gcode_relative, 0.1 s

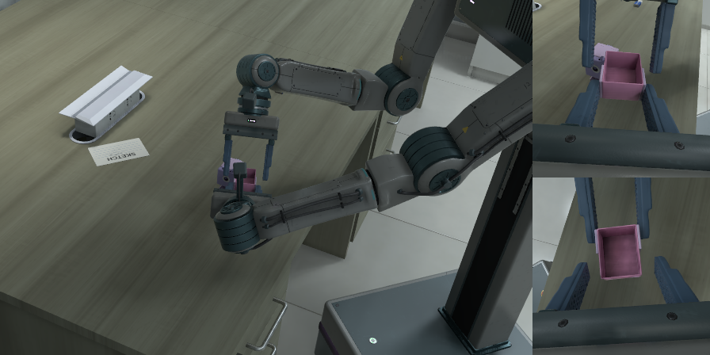R 587 -106 124, 24 51 -83, 90 -43 0, 70. L 607 -62 116, -40 -85 -34, -91 43 0, 45. Camera 1055 957 1013, -35 -71 -61, -93 37 10

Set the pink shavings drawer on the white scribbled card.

T1 G91 G1 X0.0 Y0.0 Z0.0 A0.0 B0.0 C0.0 S35.0
T2 G91 G1 X0.0 Y0.0 Z0.0 A0.0 B0.0 C0.0 S36.7
